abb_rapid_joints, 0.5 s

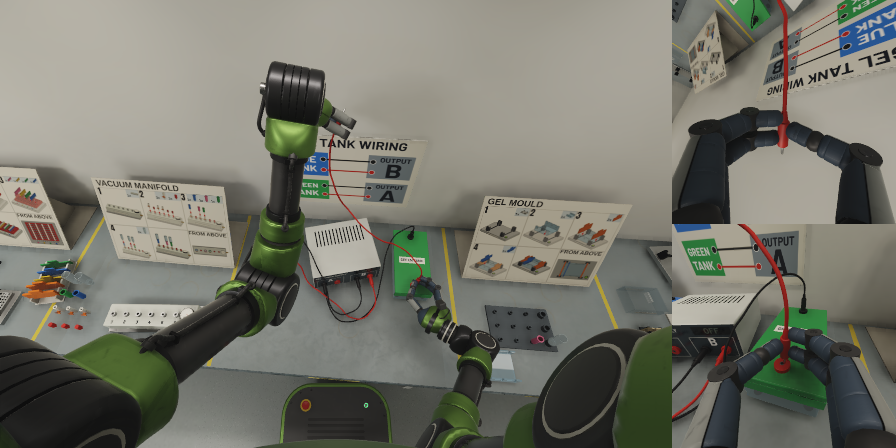R joints 41 -15 75 79 -89 -26, 447 -250 959, 96 21 -18, 23 -97 6, 4, tips 0 -9 144, 12 12 147, -12 11 146. L joints -23 33 119 -22 -104 -109, 626 -8 1398, 43 -51 -74, 69 72 -9, 4, tips 0 11 128, 12 -10 130, -12 -11 130. Torso joints 836. Base. Head 0 57. Camera 104 -1 1828, 54 0 -84, 0 -100 0
T_ROB_R: MoveAbsJ [41.1,-14.7,75.1,79.0,-88.7,-25.8], vmax, fine, tool0;
T_ROB_R: g_MoveTo 3.9;
T_ROB_R: Set_thumb [0.0,-9.4,143.7];
T_ROB_R: Set_index [11.5,12.3,146.7];
T_ROB_R: Set_middle [-11.5,10.9,146.4];
T_ROB_L: MoveAbsJ [-22.6,33.3,119.1,-22.1,-103.5,-108.8], vmax, fine, tool0;
T_ROB_L: g_MoveTo 3.8;
T_ROB_L: Set_thumb [0.0,10.5,128.2];
T_ROB_L: Set_index [11.5,-9.6,130.2];
T_ROB_L: Set_middle [-11.5,-11.1,130.1];
Set_torso [835.9];
Set_base [0.0,0.0,0.0];
Set_head [0.0,57.3];

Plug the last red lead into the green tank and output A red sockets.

T_ROB_R: MoveAbsJ [41.0,-14.1,73.1,79.1,-88.4,-27.1], vmax, fine, tool0;
T_ROB_R: g_MoveTo 0.0;
T_ROB_R: Set_thumb [0.0,6.2,135.8];
T_ROB_R: Set_index [11.5,-2.9,140.3];
T_ROB_R: Set_middle [-11.5,-2.8,140.5];
T_ROB_L: MoveAbsJ [-22.6,33.3,119.0,-22.1,-103.4,-108.8], vmax, fine, tool0;
T_ROB_L: g_MoveTo 0.0;
T_ROB_L: Set_thumb [0.0,0.8,122.0];
T_ROB_L: Set_index [11.5,-1.3,124.8];
T_ROB_L: Set_middle [-11.5,-2.6,125.4];
Set_head [0.1,57.3];
